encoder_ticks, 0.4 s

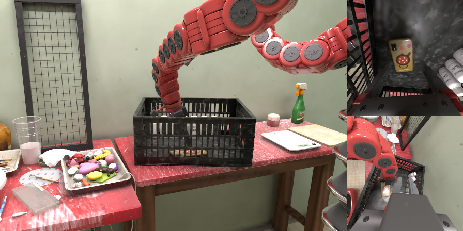R joints -3 18 -19 24 -6 -39 -58, 669 141 376, 37 51 -77, 93 -24 29, 18. L joints 42 24 -21 -2 8 -23 -97, 641 154 66, -1 -32 -95, 100 -4 1, 80. Torso joints 738. Camera -387 586 484, 90 -34 -27, -35 -94 1
2009,2248,1834,2317,1979,1606,1388,18,2521,2322,1812,2021,2134,1791,948,80,738

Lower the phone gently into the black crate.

2008,2248,1834,2317,1979,1606,1388,18,2686,2370,1726,2028,2218,1741,973,80,738
